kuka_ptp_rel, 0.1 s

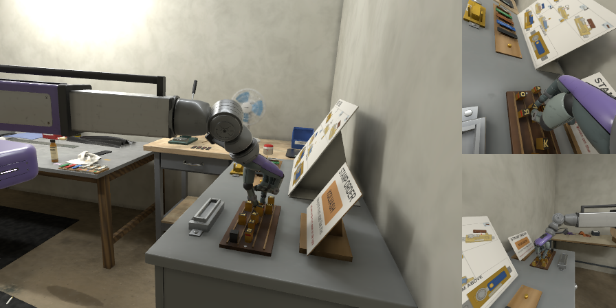R joints -17 89 170 24 -59 -42, 741 284 986, 0 0 -100, 63 78 0, 0, tips 15 39 121, 16 61 122, 7 33 77, -8 28 69, -17 30 59. Torso joints 706. Base. Camera 870 -349 1260, -30 92 -24, 95 32 4

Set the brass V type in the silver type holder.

PTP_REL {A1 -0.01, A2 0.79, A3 -0.5, A4 -0.19, A5 -0.72, A6 0.38}
SET_middle({middle_x 0.1, middle_y -0.3, middle_z -1.1})
SET_ring({ring_x 0.0, ring_y 0.2, ring_z -1.1})
SET_little({little_x 0.8, little_y 1.0, little_z -1.4})
